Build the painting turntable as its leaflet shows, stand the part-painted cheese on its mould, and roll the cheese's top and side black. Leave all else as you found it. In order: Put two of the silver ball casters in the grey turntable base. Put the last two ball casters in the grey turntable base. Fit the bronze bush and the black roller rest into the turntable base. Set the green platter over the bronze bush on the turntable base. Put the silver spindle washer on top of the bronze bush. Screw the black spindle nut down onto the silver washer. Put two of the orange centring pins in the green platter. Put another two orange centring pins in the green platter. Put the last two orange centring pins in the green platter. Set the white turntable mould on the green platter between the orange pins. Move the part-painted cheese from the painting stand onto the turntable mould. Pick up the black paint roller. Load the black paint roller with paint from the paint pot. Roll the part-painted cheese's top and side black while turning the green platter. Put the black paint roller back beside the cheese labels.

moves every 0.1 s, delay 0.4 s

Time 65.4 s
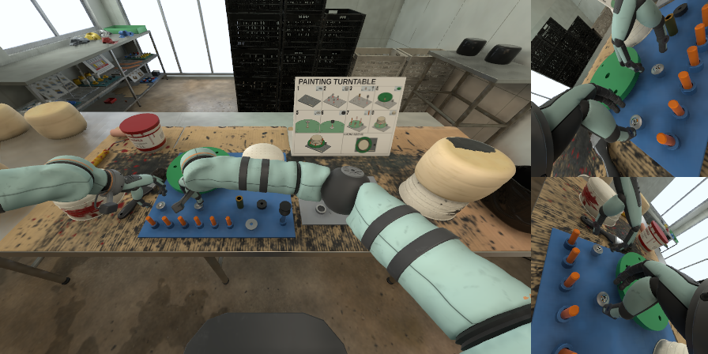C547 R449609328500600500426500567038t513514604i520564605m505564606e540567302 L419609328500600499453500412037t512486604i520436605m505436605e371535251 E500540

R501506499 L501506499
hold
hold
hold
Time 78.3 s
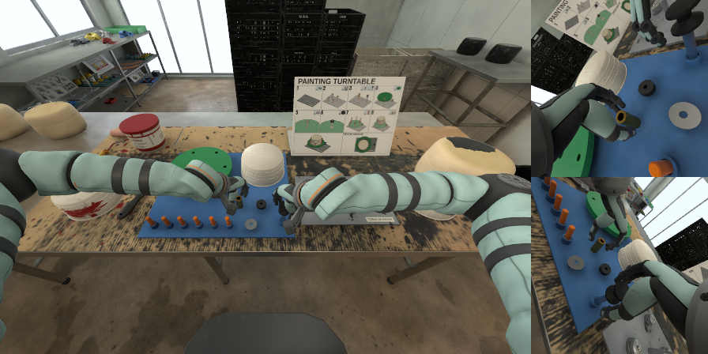C547 R515605315500600500453500588044t513511605i520567605m506568605e601563293 L481614330500600500452500412031t512482605i520439606m506438605e400548293 E500540

R500498499500498500500t499504500i500494500m500495500 Lt500496500i500507499m500505500
R500499499500498500500t500504500i500494500m500495500 L500498499500502500500t500501500i500502500m500505500
R500499499500498500500t500500499i500499500m500495500 Lt500499500i500501500m500501500
Rt500502500i499498500m500499500 L500499498500501500500t501493498i499503499m500502499
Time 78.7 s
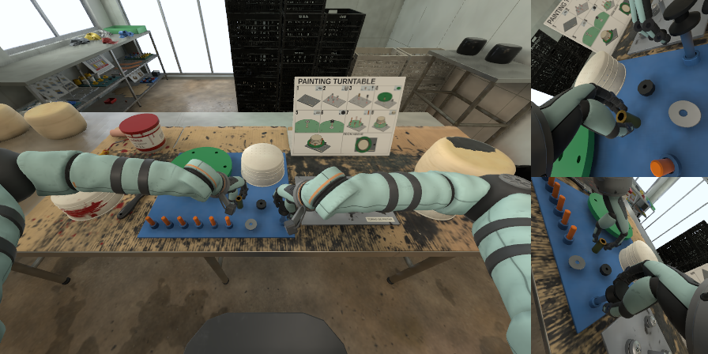C547 R515605315500600500451500587032t513516605i520561605m505562605e601563293 L481614330500600500450500413018t513477605i520447606m506444605e399548293 E500540

R500499499500499500500t501508499i499496499m500499499 L500499498500502500500t501487497i499505498m499503498
R500497499500498500500t501514497i499493498m500497498 L500497499
R500489499t501516496i499492498m500494498 L501490500i499506498m500505498
R502480499 L504483500
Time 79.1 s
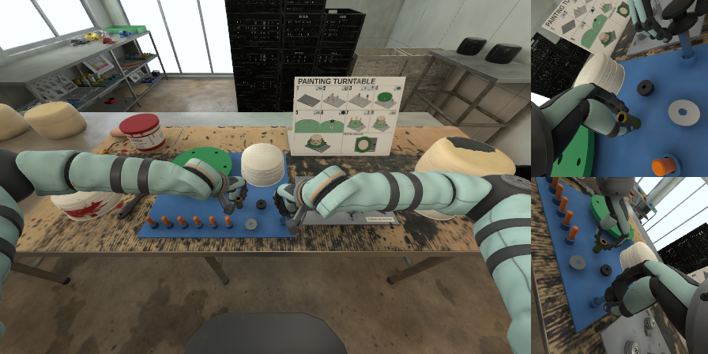C547 R515605315500600500448500586028t513517605i521557606m506557606e601563293 L481614330500600500448500414016t512478605i520449606m506447606e399548293 E500540

R511475501i499491498m499493498 L512478500m500506498
R522474505 L523476501t501489497
R539479510500501500500 L537478503t501487496i499507498m499507497
R554487514 L548481504t501486496
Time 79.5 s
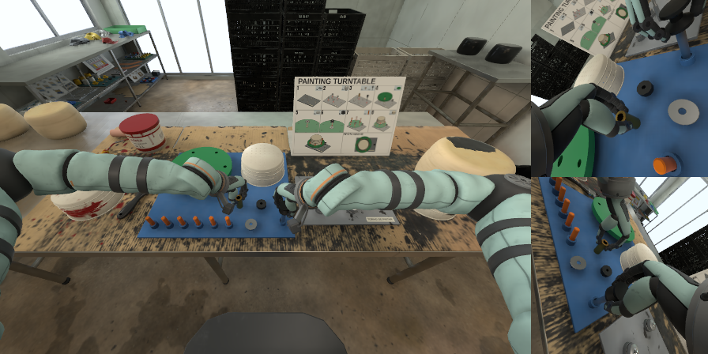C547 R515602315500600500447500585025t512519604i520557606m506558605e602560293 L481611330500600499447499415014t513475605i520450605m505447605e399546293 E500540

R561492516 L555484505501499500500e550492521
R563493517500501500500 L558486505e555493518
R562494517 L558488505500499499500i499507497e557497514
R561494516 L556488505500499499500e556498509
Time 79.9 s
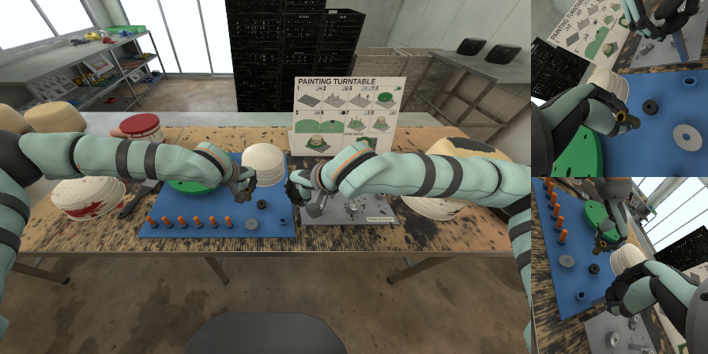C547 R528593319500600500447500585025t512519604i521557606m505557605e616552282 L494603332500600499447499415013t513475605i520450606m505447605e412542300 E500540

R560494516500501499500 L556487505501499499500
R560494517 L556487505
R559496517501501499500 L555488505501499499500
R557497516 L552489505
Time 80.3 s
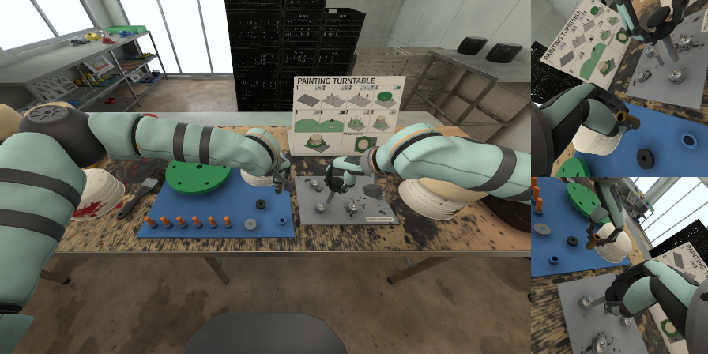C547 R555590327499600499448500585025t512519604i521557606m505557605e628545262 L518597334499600499448499415013t512475605i520451605m505447605e436538306 E500540

R549498513 L543492505
R538500510500501499500 L533496504501499499500
R524504506 L521502502
R514507503 L511506501
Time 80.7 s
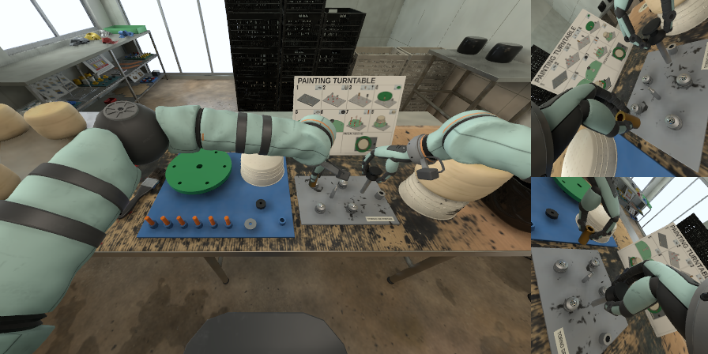C547 R578589333500600500449500586025t512519604i521557606m505557605e631540253 L540593336499600499449499414013t512475605i521451605m505447605e455538305 E500540

R505504501 L504504500
hold
hold
R499498498
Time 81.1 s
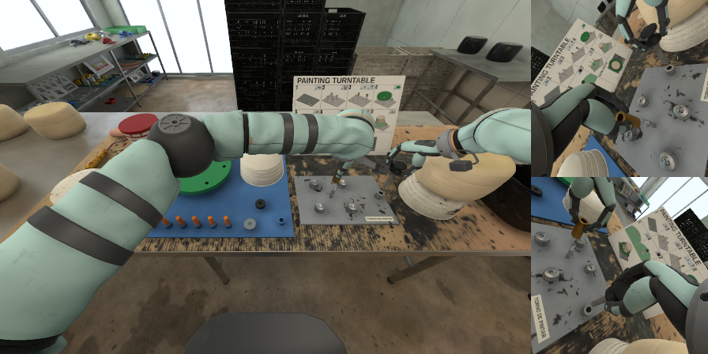C547 R596591338500600499450500587025t512519604i521557606m505557605e632541250 L556593338499600499450499413013t512475605i521451605m505447605e472541300 E500540

hold
L499499499
hold
hold
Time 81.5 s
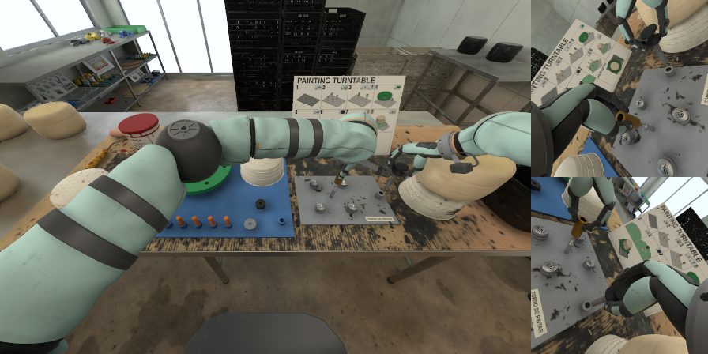C547 R598592339500600500450501587025t512519604i521557606m505557605e632541250 L557594338500600499450500413013t512475605i521451605m505447605e473542300 E500540

hold
hold
R498498499 L497497498
R497497499
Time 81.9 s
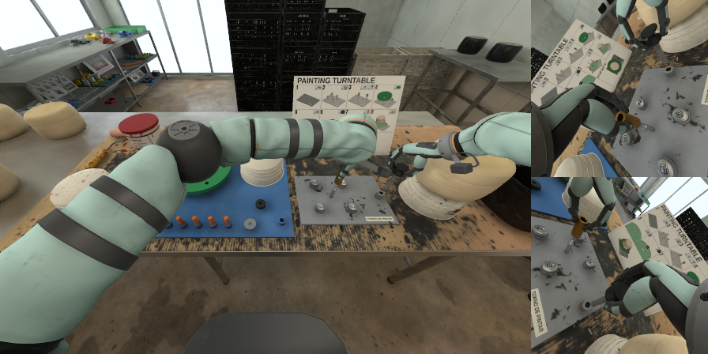C547 R598592339500600500450501587025t512519604i521557606m505557605e632541250 L558594339500600500450500413013t512475605i521451605m505447605e473542300 E500540

hold
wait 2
R499499499 L499500499
R499502499 L499502498499500501500
R499503499501500501500 L500503498
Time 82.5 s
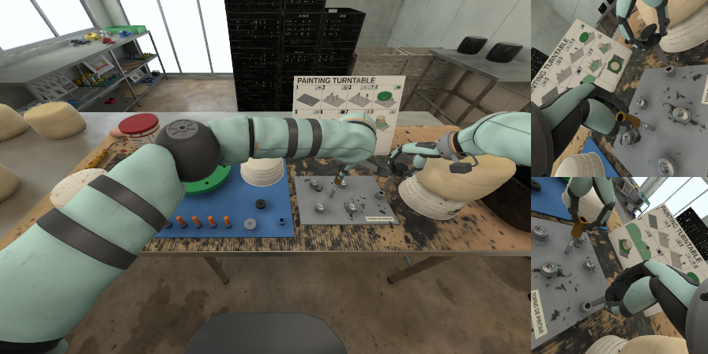C547 R597592339500600500450501587025t512519604i521557606m505557605e632541250 L557594338500600500450500413013t512475605i521451605m505447605e472542300 E500540

R499503498 L500503498499500501500
R499503498 L499503498
R498503499 L499503498
R498502499 L499503499
R499502499 L499503499
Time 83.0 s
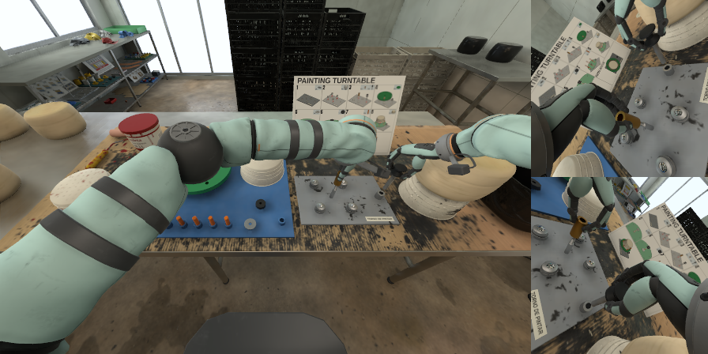C547 R597593339500600500450499587025t512519604i521557606m505557605e632541250 L558596338499600498450498413013t512475605i521451605m505447605e474543300 E500540

R499503498t501514497i498490497m501494498 L499503498
R499504498 L499503498
R499503499 L499504498
R499503499 L498504499
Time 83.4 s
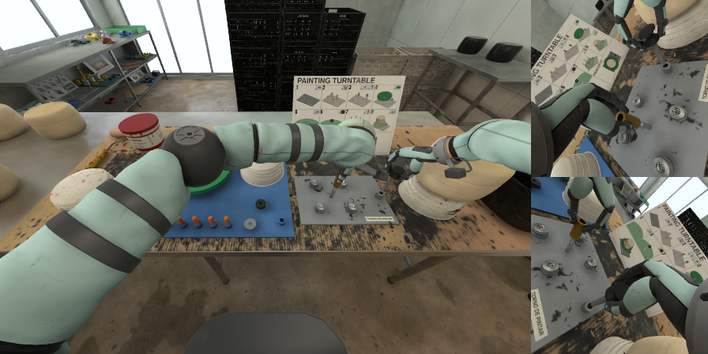C547 R597595339499600500450499587025t512519604i521557606m505557605e632542250 L558598338498600498450497413013t512475605i521451605m505447605e474544300 E500540

R499504499 L498503499
R499504499 L498503499
R499503499 L499503499
R498502499 L499504499
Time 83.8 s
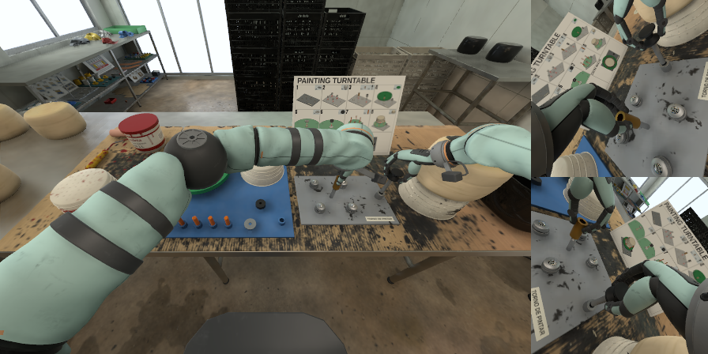C547 R597597339499600500450499587025t512519604i520556606m506557605e632543250 L558600338498600498450497413013t512475605i521451605m505447605e474546300 E500540

R498502499 L498504498
R499503498 L498503498
R499504498 L499503499
R499504499 L499504498
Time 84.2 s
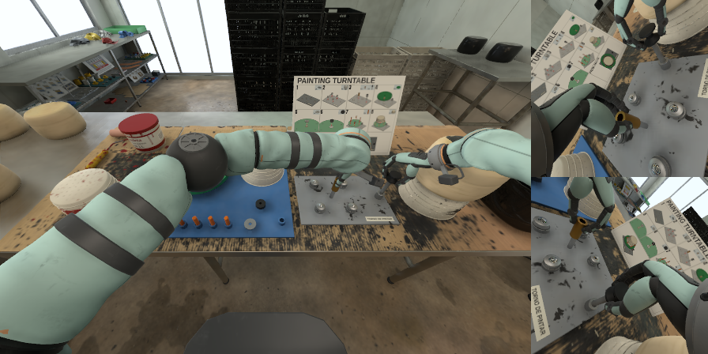C547 R597600339500600500450499587025t512519604i520556606m506557605e632544251 L558603338498600498450497413013t512475605i521451605m505447605e474547299 E500540

R499503499 L499504498
R499502499 L499503498
R499502499 L498503498
L498504498
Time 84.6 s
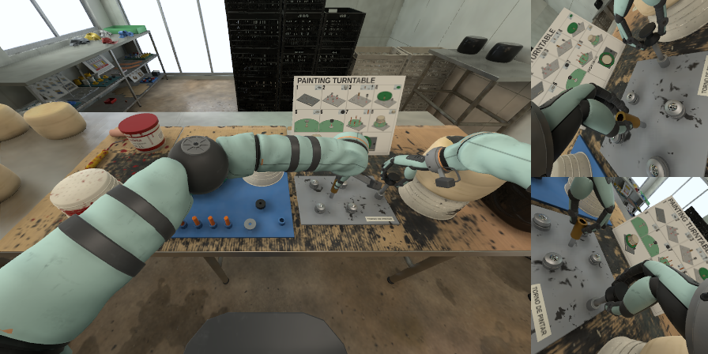C547 R597602339499600500450499587025t512519604i520556606m506557605e632545251 L558605338498600498450497413013t512475605i521451605m505447605e474548299 E500540

Rt503515497i499491498m499494498 L499504498
L499504498
L498504498
L498503498
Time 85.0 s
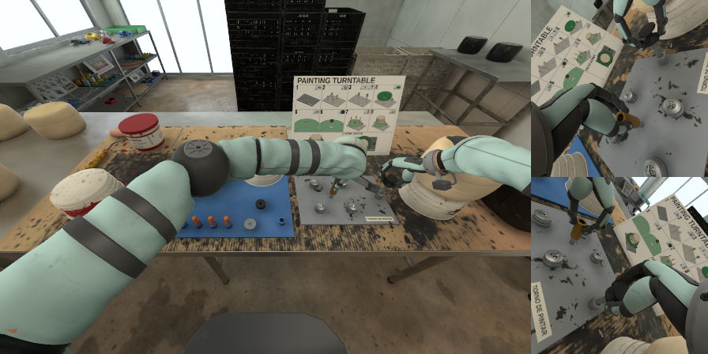C547 R597604339499600500450499587025t512519604i520556606m506557605e632546251 L557608338498600498450497413013t512475605i521451605m505447605e475550299 E500540

L499504498e504501498
L499504499
L498503499
L498504498
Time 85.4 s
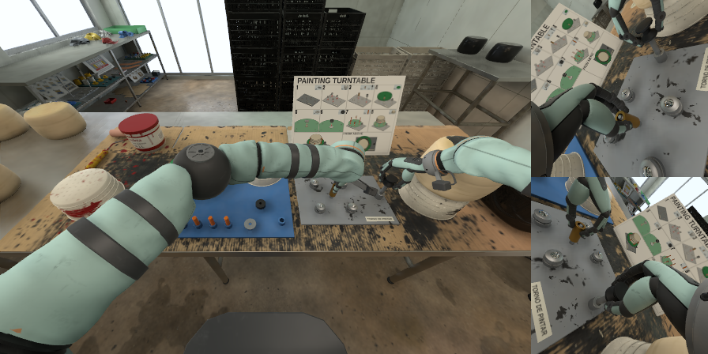C547 R597604339499600500450499587025t512519605i521556606m505557605e632546251 L558610338498600498450497413013t512474605i521450605m505447605e475552299 E500540

L498503498
L499501498
hold
hold
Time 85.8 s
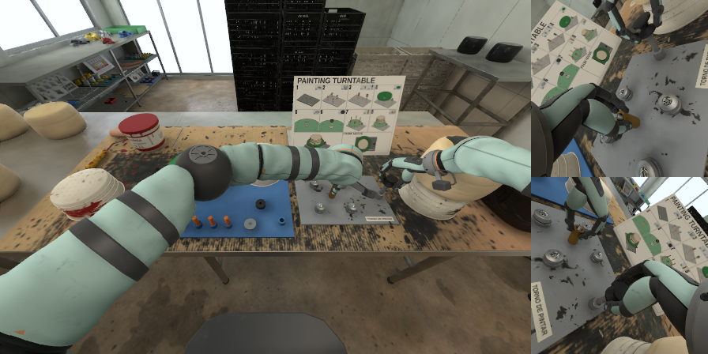C547 R597604339500600500450499587025t512519605i521556606m505557605e632546251 L558612338498600498450497413013t512474605i521450605m505447605e475552299 E500540

R499499499500501500500t501510498i499494498m500496499 Lt501491497i498505498m500505498
Rt500502500i500499500m500499500 L498499498500499501500t500498500i500501500m500501500
R498499499500502500500t500499500i500501500m500501500 L498499498500498501500t500501500i500499500m500499500
Rt500499500i500502500m500502500 L499499499500498500500t500502500i500499500m500499500
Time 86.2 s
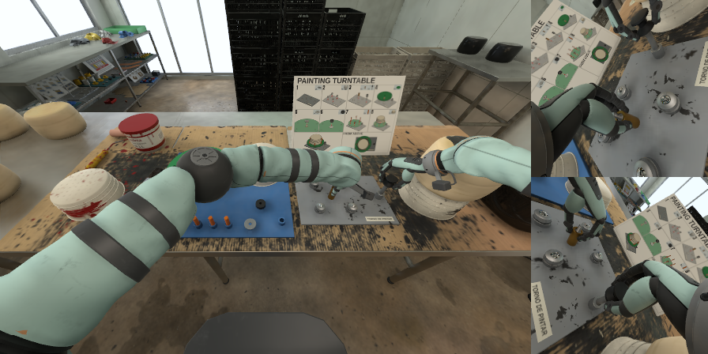C547 R597604339500600500450499587025t513519605i521556606m505557605e632546251 L558614338498600498450497413013t512474604i521450605m505447605e476553299 E500540

R499499498500501500500t500498500i500502500m500502500 Lt500502500i500498500m500498500
R499497499500502500500t500498500i500503500m500503500 L498497499500499500500t500503500i500498500m500498500
R499492499t500494500i500509500m500506500 L498492499t500506500i500492500m500493500
R498486499t500490500i499513500m500512500 L497486499500499500500t501511500i500487500m500489500
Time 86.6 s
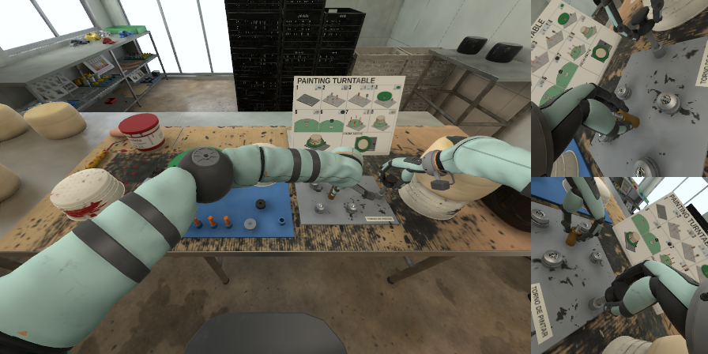C547 R597604339499600500452500588028t512517605i521557606m505558605e632546251 L558614338498600498452497413015t512475605i521449605m505445606e476553298 E500540

R495482499t501485500i499516499m500516500 L490483500t501515500i500483500m500485500
R489480501t501483500i499517499m500518500 L482482502500498499500t501517500i500481500m500483500
R476482505500502500500t501482499i500514500m500518500 L469481505500497499500t500519500i499482500m500482500
R464486507500505501500i500510500m500514500 L458481507500495499500t500517499i499484500m500482499
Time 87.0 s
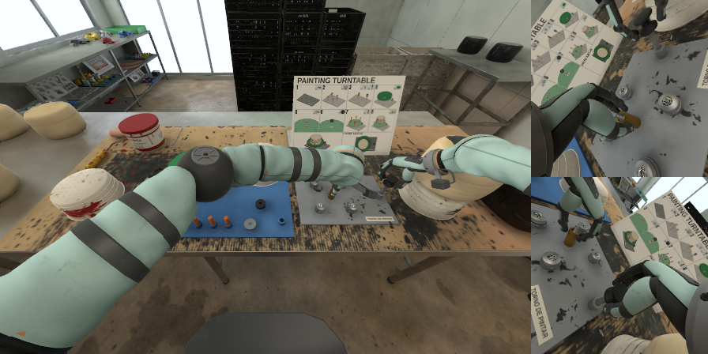C547 R597603339499600500454500589037t512513605i521563606m505563605e632545251 L557612338498600498453497412024t512479605i521444605m505441606e476552298 E500540

R454491510500507501500i500505499 L447481510500494499500t500514498i499489499e453483512
R447496511500507501500i500504499 L440481511500494499500i500493499e447482509
R444498511500507501500 L437483511499493499500i500496499e444484504
R444498511500507502500 L436486511499493499500
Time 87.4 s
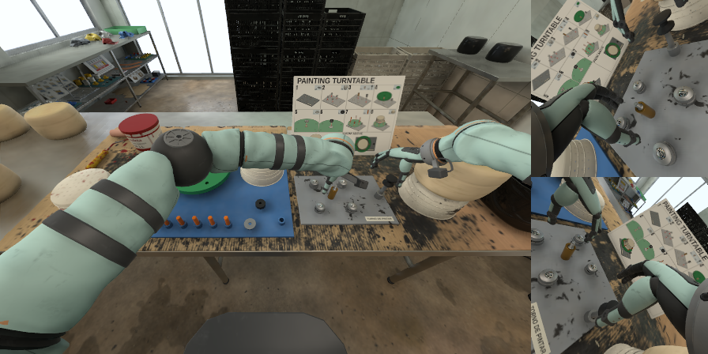C547 R588595341499600500457499590080t513492604i520585606m505586606e631545255 L545604341499600498457498410071t513502605i520419606m505417606e463545304 E500540

R444498511500507502500 L435491511499493499500
R443498511500507501500 L434495512499493500500
R443498512500507501500 L433498512499493500500
R444498512500507502500 L433499512500493499500
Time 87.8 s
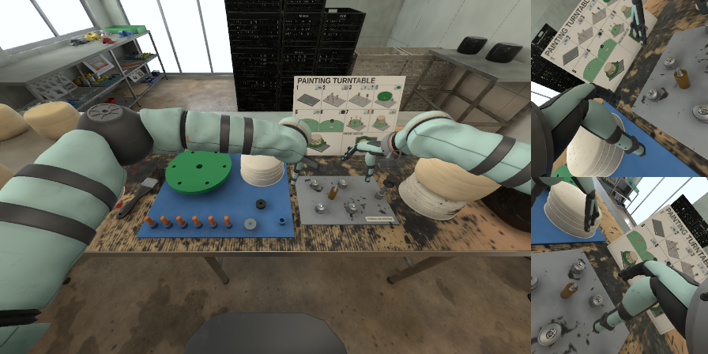C547 R567595346497600500466500594080t513490603i520588605m505589606e626549266 L523597345502600499465499406080t513510603i520413605m505411605e445539306 E500540

R444498512500507502500 L433499512500493499500
R444498511500507501500 L434499512499493499500
R445498511501507501500 L435499512499493499500
R445498511501508502500 L436499511500493499500e466499477
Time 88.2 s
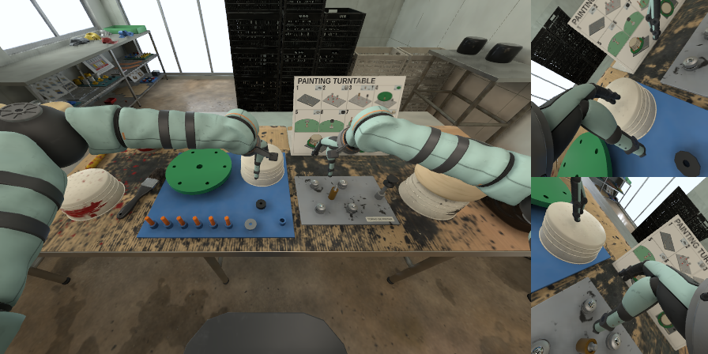C547 R540595352495600499477500597080t513490603i520589604m505589606e609555288 L491596351504600499476500403080t513510603i520412605m505411605e415538301 E500540

R445499511500508502500 L436499511500492499500e471497477
R445499511500507502500 L436500511500493499500
R446499512501507502500 L436501512500493499500
R447502511501507501500 L436504511500493499500
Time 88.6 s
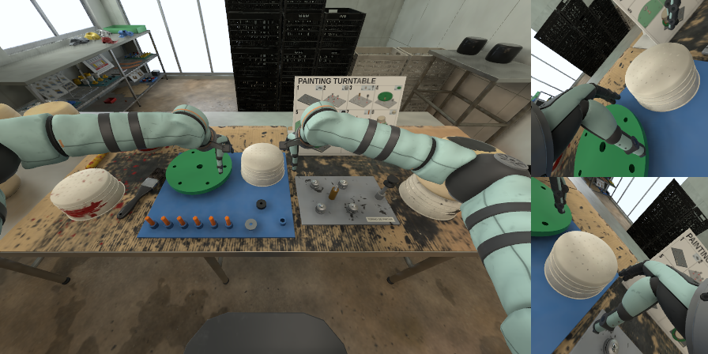C547 R516594358493600500489500599080t513490603i520589604m505590606e588556300 L462596357507600499487500401080t513510603i520412605m505411605e397538290 E500540

R450505511500507501500 L437504511500493499500
R454508510500506502500 L440505511500493499500
R464512508501505502500 L450506509501494500500
R475515505501504502500 L462507507501495500500
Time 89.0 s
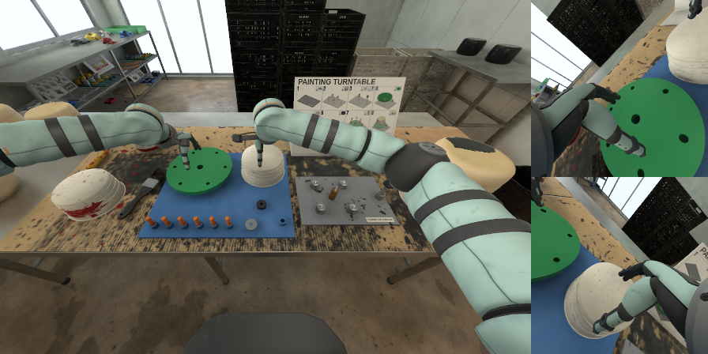C547 R494595363492600500498500600080t513490603i520589604m505590606e569556306 L438598362509600499496500400080t513510603i520412605m505411605e389538283 E500540

R487517503 L477510504500497500500
R496515501 L490513501
R501509500 L498508500
L501501499
